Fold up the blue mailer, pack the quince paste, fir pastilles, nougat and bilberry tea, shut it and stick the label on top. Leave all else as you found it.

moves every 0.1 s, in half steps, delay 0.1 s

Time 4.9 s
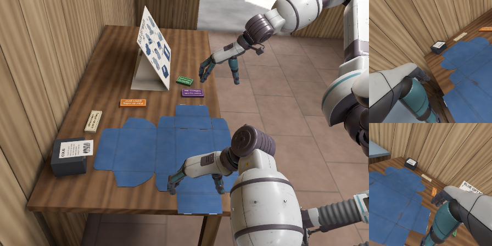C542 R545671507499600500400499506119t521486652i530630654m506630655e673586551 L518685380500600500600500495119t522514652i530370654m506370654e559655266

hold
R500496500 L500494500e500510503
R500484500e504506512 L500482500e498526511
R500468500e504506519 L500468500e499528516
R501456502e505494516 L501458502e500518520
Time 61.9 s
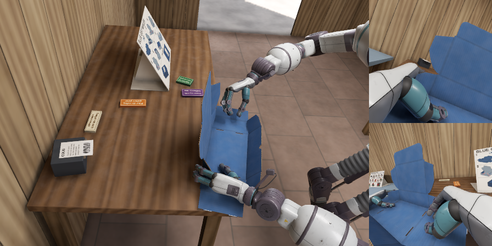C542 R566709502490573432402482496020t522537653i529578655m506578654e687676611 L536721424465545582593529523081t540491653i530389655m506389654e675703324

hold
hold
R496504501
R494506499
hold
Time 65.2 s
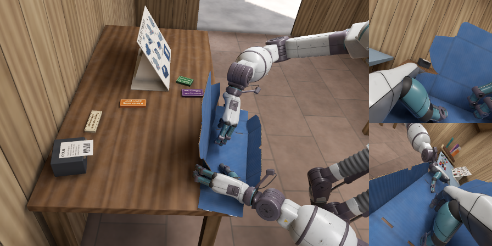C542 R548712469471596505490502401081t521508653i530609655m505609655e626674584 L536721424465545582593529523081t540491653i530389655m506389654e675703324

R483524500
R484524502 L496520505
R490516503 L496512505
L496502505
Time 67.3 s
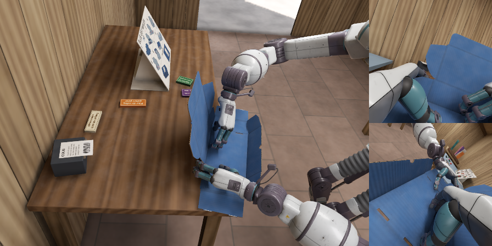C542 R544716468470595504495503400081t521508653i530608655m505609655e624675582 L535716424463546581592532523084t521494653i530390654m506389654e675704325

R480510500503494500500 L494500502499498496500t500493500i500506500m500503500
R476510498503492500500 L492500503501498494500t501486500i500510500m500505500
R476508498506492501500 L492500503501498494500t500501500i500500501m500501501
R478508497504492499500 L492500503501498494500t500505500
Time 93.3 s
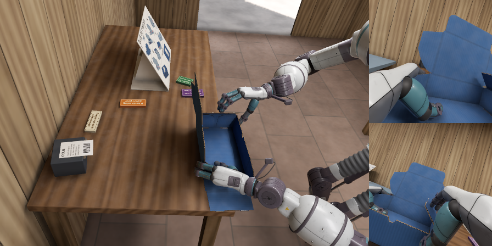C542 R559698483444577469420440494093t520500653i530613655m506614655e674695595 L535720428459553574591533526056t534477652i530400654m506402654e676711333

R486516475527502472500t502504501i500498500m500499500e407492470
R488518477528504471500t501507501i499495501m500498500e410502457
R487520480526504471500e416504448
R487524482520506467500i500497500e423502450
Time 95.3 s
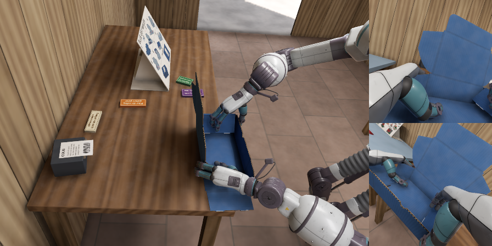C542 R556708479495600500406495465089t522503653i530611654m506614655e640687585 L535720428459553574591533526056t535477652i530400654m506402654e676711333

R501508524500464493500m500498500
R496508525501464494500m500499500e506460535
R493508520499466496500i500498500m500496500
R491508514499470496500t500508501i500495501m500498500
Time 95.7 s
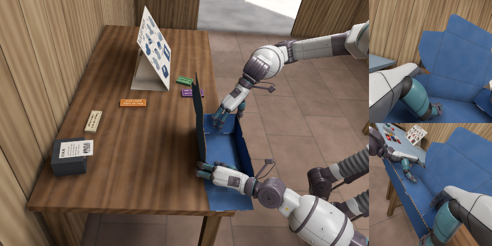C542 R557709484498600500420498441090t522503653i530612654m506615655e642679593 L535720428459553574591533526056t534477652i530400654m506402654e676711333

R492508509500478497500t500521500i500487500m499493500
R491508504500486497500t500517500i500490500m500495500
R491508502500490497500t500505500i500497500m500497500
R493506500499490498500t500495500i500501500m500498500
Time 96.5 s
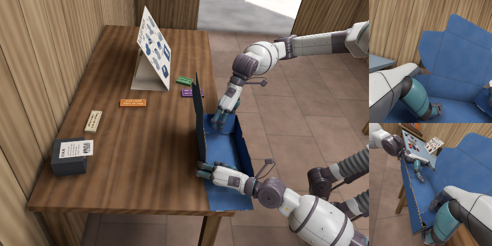C542 R554711486500600500437500423066t521518653i530599655m506610654e639676594 L535720428459553574591533526056t534477652i530400654m506402654e676710333

R491506502500492500500
R490506500500492500500
R492506499500490500500m500499500
R490506500500488500500
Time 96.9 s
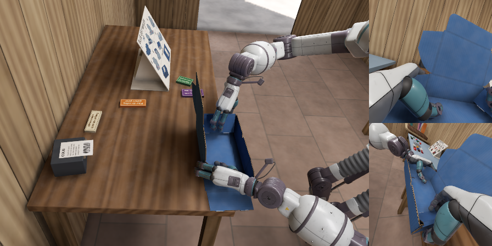C542 R553712486500600500443500418063t521521653i530597655m506610654e638675593 L535720428459553574591533526056t534477652i530400654m506402654e676710333

R487508500502484499500
R487510500502476499500
R487512500499472498500
R486512501499472498500
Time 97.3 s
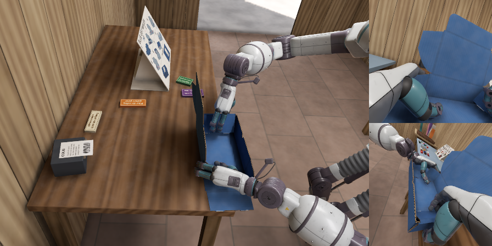C542 R551713486500600500454500411063t521521653i530597655m506610654e636675592 L535720428459553574591533526056t535477652i530400654m506402654e676710333

R484512502500472500500
R484514499502470499500t500503500i500496499m500496500
R487512500502476499500
R490508503500486500500t500503500i500496500
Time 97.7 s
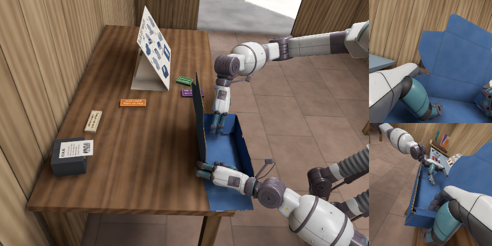C542 R548715486500600500475500403061t521521653i530597655m506608654e632675589 L535720428459553574591533526056t534477652i530400654m506402654e676710333

R493504508499494498500t500503500i500496500m500497500
R495502506499498498500
R496502505t500503500i500496500m500497500
R496502505498500501500i500495500
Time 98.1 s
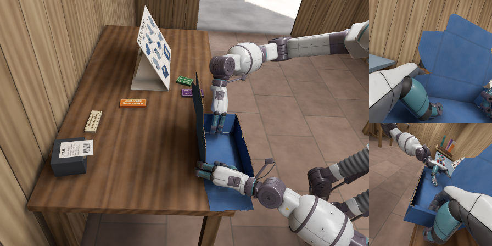C542 R547716487500600499482499402054t522525653i530594654m506604654e630675587 L535720428459553574591533526056t534477652i530400654m506402654e676710333

R496500508t500502500m500498500
R496500508t500502500i500495500m500498500
R496500508497502500500t500503500m500498500
R495502506i499495499m500498500
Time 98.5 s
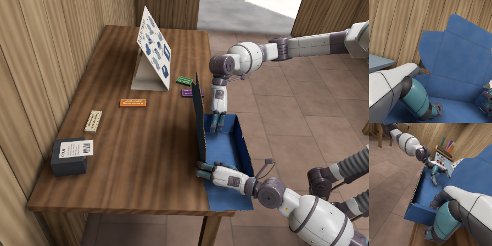C542 R546715488499600498482498402050t522527653i530592655m506602654e631675588 L535720428459553574591533526056t534477652i530400654m506402654e676710333

R496502505t500503500i499495499m500497500
Rt500503500i499494499
Rt500504499i500494499m500497499
Rt500505499i500493499m500497499
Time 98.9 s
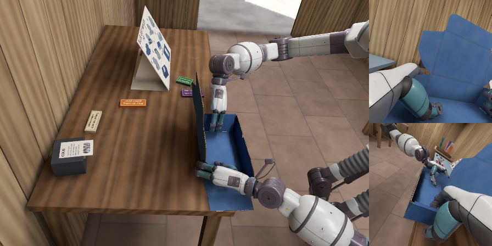C542 R546716489499600497481497402044t522530653i530590654m506599655e632675589 L535720428459553574591533526056t535477652i530400655m506402654e676710333

Rt500505499i500493499m500497500
Rt500505499i500493499m500497500
Rt500505499i500493499m500497500
Rt500506499i500493499m500497500
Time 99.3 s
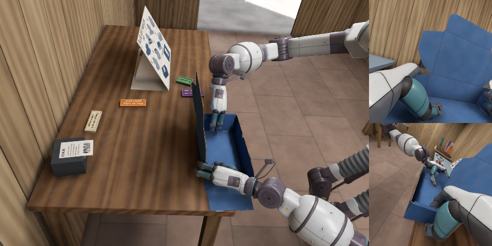C542 R546716489499600497481497402034t522536652i530585654m506595654e632675589 L535720428459553574591533526056t535477652i530400655m506402654e676710333

Rt500506500i500492499m500497500
Rt500506499i500492498m500497499
Rt501506499i500490498m500496499
Rt501507498i500489497m500495499
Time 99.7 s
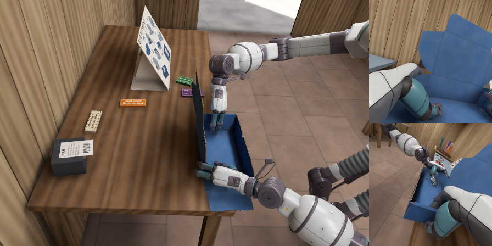C542 R546715488499600497481497402025t522542651i530583654m506591653e632675589 L535720428459553574591533526056t535477652i530400654m506402654e676710333

R500502503497498500500t501508498i500488497
R498500504492498499500t501509497i499488497
R499500506486500498500t501510497i499487497m500497500
R499500506482500499500t501511497i499487497m500497500
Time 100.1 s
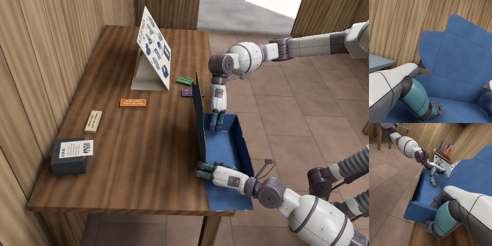C542 R546715489500600493482493402022t522543651i530581654m506588653e633676589 L535720428459553574591533526056t535477652i530400655m506402654e676710333

R498498507482500499500t501512496i500486496m500496499e518506511
R498498504482500499500t502513496i500485496m500495499
R498498504482500499500t502514496i500484496m500495499
Rt502515495
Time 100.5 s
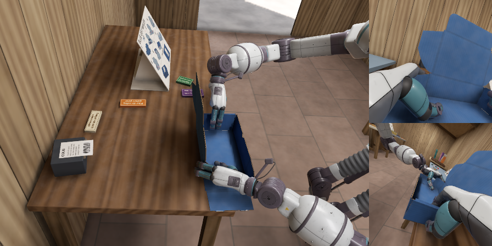C542 R546715489501598479482480404018t522544651i530579654m506586653e637678591 L535720428460553574591533526056t535477652i530400655m506402654e676711332

R497500500499500498500t502516495i500485495m500496499
R498500497513500500500t502517494i499484495m500495499
R498500494524500502500t502519494
R500502493530500503500t502520493i499483494m500495499
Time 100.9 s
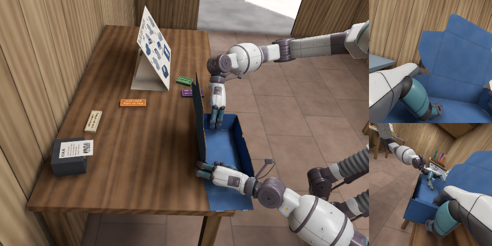C542 R546715489500599483482483403014t522545651i530576654m506583653e637678591 L535720428460553574591533526056t534477652i530400654m506402654e676710332

R500504493531500502500t502522492i500483494
R500506493531500502500t503524491i500482494m500495499
R498508494526500501500
R499508498516500501500t503527489i500483494m500496499
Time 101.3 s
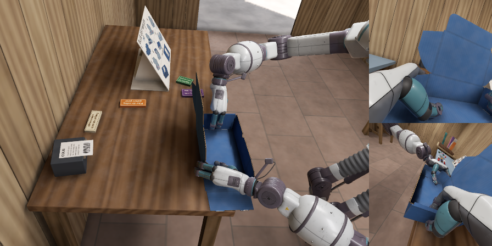C542 R546715488499600505482504402013t522544652i530574653m506581653e630673588 L535720428459553574591533526056t534477652i530400654m506402654e676711332

Rt503528488i500484494m500496499
Rt503526489i500485495m500495499
Rt503527489
Rt502519493i499489496m500497499
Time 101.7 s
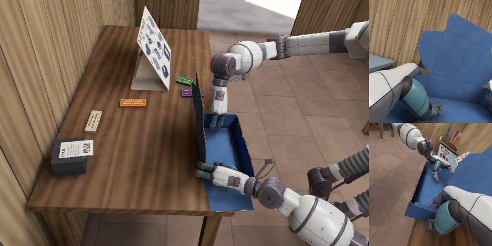C542 R546715489498600509482509402006t522548651i530570653m506578652e628672587 L535720428459553574591533526055t534477652i530400654m506402654e676710332

Rt501506498i499497499m500500499
Rt500500499i500500499m500501500
Rt500500499i500501500m500501500
Rt500500499i500501500m500502500
Rt501500500i500501500m500502500
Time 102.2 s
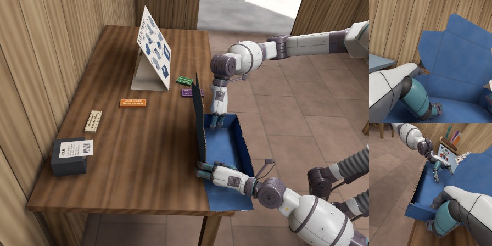C542 R546716489498600509482509402009t521545651i530571653m506578652e628673587 L535720428459553574591533526055t534477652i530400654m506402654e676711332

Rt501498500i500504500m500504500
Rt501490501i500511500m500508501
Rt500486502i500512501m500507502
Ri500508501
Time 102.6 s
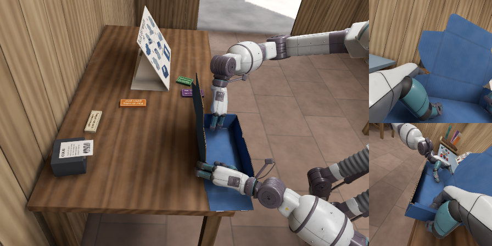C542 R546716489498600509482509402018t522542651i530576653m506583652e628673587 L535720428459553574591533526055t534477652i530400654m506402654e676711332

Rt499494501
Rm500499500
R497494500499498498500i500501500
R496472501493484498500m500498500
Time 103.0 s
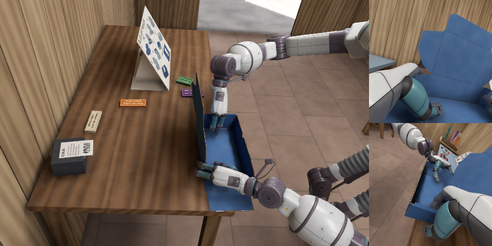C542 R546716489498600509482509402035t521531653i530584654m506587654e628673587 L535720428459553574591533526055t534477652i530400654m506402654e676711332

R494446502488474497500
R495432504488476497500
R496430505490484497500e481472502
R497438512496492498500
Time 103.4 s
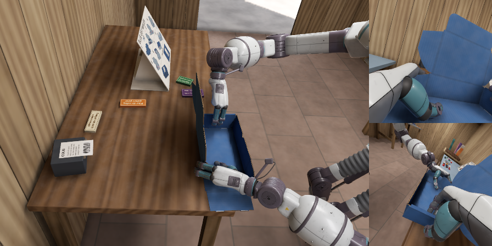C542 R546706489499600502496502400035t521530653i530585654m506586654e625670587 L535720428459553574591533526055t534477652i530400654m506402654e676711332

R496454521
R495484524
R496510521
R498522511
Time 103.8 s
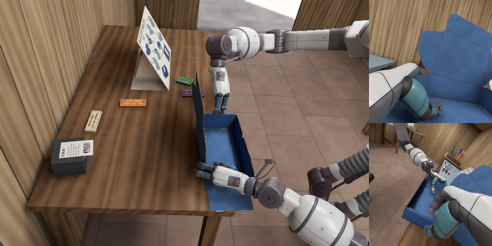C542 R545696492499600500500500400035t521530653i530585654m506586654e624665589 L535720428459553574591533526055t534477652i530400654m506402654e676711332

R497522502
R497522500
R497526500
R497532502m499502503
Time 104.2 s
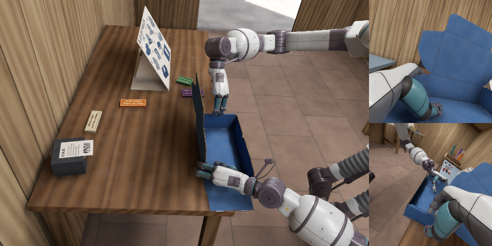C542 R545698493499600499500499400034t521530653i530585654m506584652e626667589 L535720428459553574591533526055t534477652i530400654m506402654e676711333

R498536504m499503504
R496536505
Rm499505505
Rm499506506
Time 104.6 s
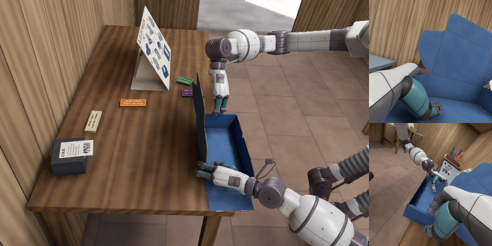C542 R545699493498600498500498400033t521530653i530585654m506581651e626667589 L535720428459553574591533526055t534476652i530400654m506402654e676711333

Rm499507507
Rm499508507
R496534508m499510508
Rm499511508
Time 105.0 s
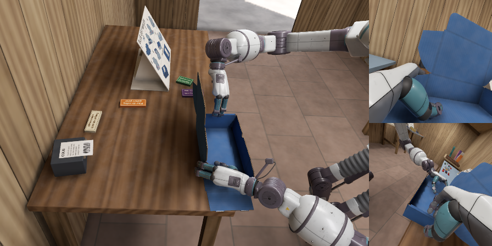C542 R545699493498600498500498400033t521530653i530585654m506581651e626668589 L535720428459553574591533526055t534476652i530400654m506402654e677711333

Rm499511508
R496532505m499512507
R496516505506500495500m499513507
R496500501506502495500t500499500i500502500m499515507
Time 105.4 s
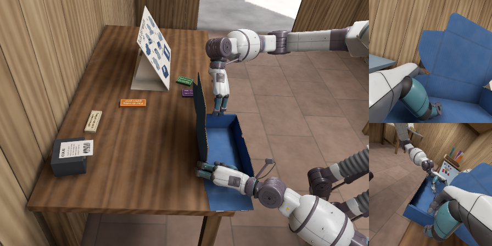C542 R545699493498600498500498400033t521530653i530585654m506582653e626667590 L535720428459553574591533526055t534476652i530400654m506402654e677711333

R497488492506506495500m499514505 Lt488505501i500503500m500502500
R501482482509512496500m500509502 Lt487515501i500491500m500489500
R504482472513520498500m501495496 Lt487510501i500497500m500494500
R506498465514526499500m501491495 Lt489511501i500497500
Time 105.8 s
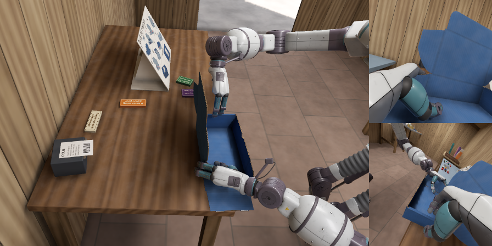C542 R545696492500600502495502400042t521530653i530587654m505597660e624666589 L535720428460553574591533526056t534477653i530400655m506401654e676710332

R506522465514526499500m500492496e487498490 Lt488510501i500503500m500503500
R504544472512522499500m500496498e494506489 Lt486513500i500501500m500501500
R501564484e507520492 Lt483519500i500496500m500497500
R501576494 Lt480525499i500492500m500493500
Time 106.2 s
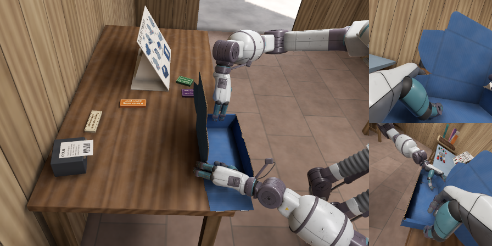C542 R547699485503599512477512403038t521529653i530587654m506588655e621665586 L535720427459553574591533526059t534477653i530398655m506397654e676710332

R500572500 Lt478529498i500492500m500492500
R499556498 Lt475531497m500495500
R500538497 Lt473533495
R500528497 L506520501498500497500t472534494
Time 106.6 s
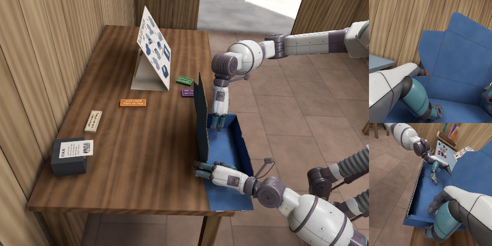C542 R547713485503599512476512404039t521528653i530587654m506587654e624671585 L534719427459553574591533527072t532482653i530390655m506389654e676710333

R499526498t501502500 L505510496501496484500t469535492
R499526498t501503500 L504502489502494473500t483517497i500502500m500502500
L500496477502498469500t492500499i500506500m500506500
R498522501t501509499i500499501m500499500 L499492466498508471500t499491500i500509500m500509500
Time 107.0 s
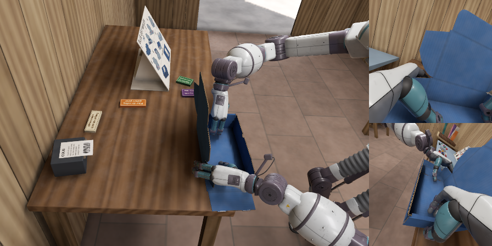C542 R547717484502599511476511404040t521526654i530586653m506586654e625673585 L535717426463554575593521531090t522500653i530390655m506389654e674709331

Rt502514497i499496500m500497499 L499490448493520478500t503488501i500505500m500505500
L502494436491530484500t502490500i500505500m500505500
Rt502512498i499498500m500499500 L510496433490530487500t501500500i500501500m500501500
Rt502511498i500499500 L521498442493524488500t501492500i500508500m500505500
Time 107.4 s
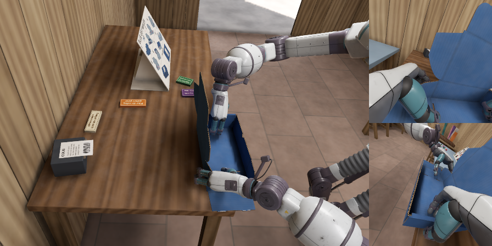C542 R547717484503599510476510403038t520526653i530584653m506584653e626673585 L536716417482561577598505519072t521489653i530397655m506397654e665688313

Rt502510498 L542500473497514492500t500499500i500502500m500502500
Rm500501500 L553504508t500496500m500502500
Rt501510499 L547506540499502498500t500494500i500505500m500503500
Rt501512498i499498500m500501500 L530502557t501483498i500514498m500506499
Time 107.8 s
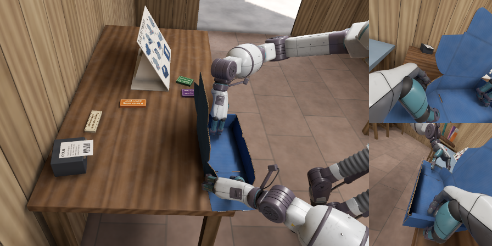C542 R547717484503599510476510403038t521526653i530584653m506584654e626673585 L545716411493564576600501508065t521486653i530401655m506400655e666674303

Rt502514498i499497500m500499500 L513502568t500499500i500499500m500499500
L501504562i500495500m500497500
Ri500497500 L494502532i500490501
L492502496i500494500m500499500
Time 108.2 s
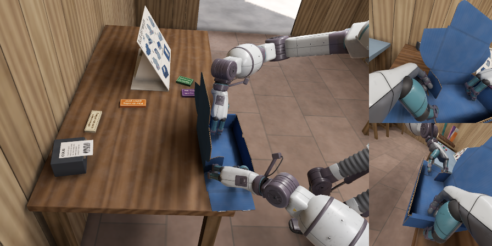C542 R547717484503599510476510403038t520526653i530584653m506584654e626673585 L550716424494565576600500508056t521480653i530404654m506402654e666683309

Rt502511498i500498500 L496502458i501496500e507462470
Rt501510498i500499500m500501500 L500502430i501497500
Rt501509499i500500501 L504502412
L512504409i500502500
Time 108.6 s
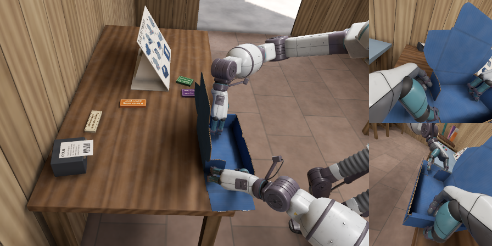C542 R547717484503599510476510403037t521527653i530584653m506584653e625673585 L549715417494565576600501507063t521483653i530398655m506401654e667677304

Rt501510499 L529506418
L550506440
Rt501509499i500501501 L574506469
Rt501508499i500502501 L580506500
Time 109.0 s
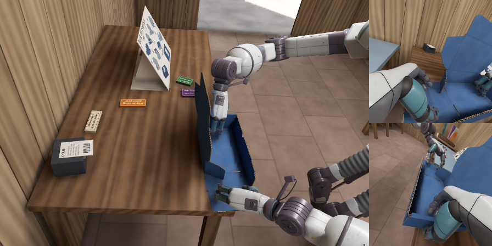C542 R547717484503599510476510403037t521526654i530583653m506584653e625673585 L556716400494565576600501508062t521483653i530400655m506401654e677661294

Rt501507499m500501501 L552506533
R501520502504500499500t501506499i500503501 L514504552
Rt501505499m500501500 L474504545
Ri500503501 L444502529
